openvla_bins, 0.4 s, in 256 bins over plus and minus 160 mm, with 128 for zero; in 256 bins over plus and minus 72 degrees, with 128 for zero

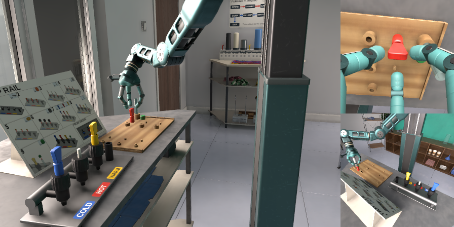R -179 -41 1355, 3 96 29, 68 -23 70, 38, tips 0 -27 152, 24 14 152, -23 14 152. Base. Camera 439, -3 -96 -29

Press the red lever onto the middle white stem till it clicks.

129 164 139 128 128 128 66 128 128 128 128 128 128 128 128 128 128 128 128
